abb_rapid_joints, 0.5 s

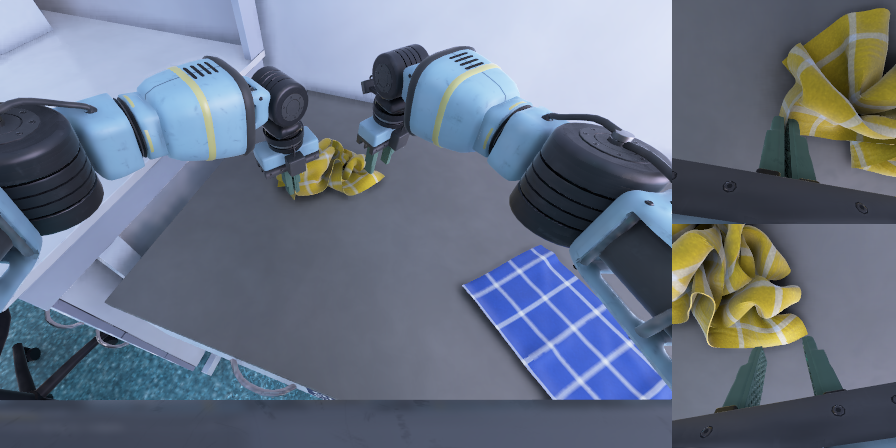R joints 109 3 -83 35 80 -80 -8, 690 -93 810, 7 6 -100, 63 -77 0, 38. L joints 114 11 -100 58 90 -78 79, 631 92 796, 2 2 -100, 52 -85 0, 2. Torso joints 374. Base. Head 0 54. Camera 199 0 1265, 58 0 -81, 0 -100 0
T_ROB_R: MoveAbsJ [109.2,3.1,-83.3,34.8,79.8,-79.8,-7.7], vmax, fine, tool0;
T_ROB_R: g_MoveTo 38.1;
T_ROB_L: MoveAbsJ [114.3,11.3,-100.4,58.1,90.1,-77.6,79.1], vmax, fine, tool0;
T_ROB_L: g_MoveTo 2.5;
Set_torso [373.5];
Set_base [0.0,0.0,0.0];
Set_head [-0.1,54.5];

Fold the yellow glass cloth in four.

T_ROB_R: MoveAbsJ [105.8,0.9,-82.5,29.4,78.7,-74.6,-14.3], vmax, fine, tool0;
T_ROB_R: g_MoveTo 37.5;
T_ROB_L: g_MoveTo 0.0;
Set_base [0.0,-0.1,0.0];
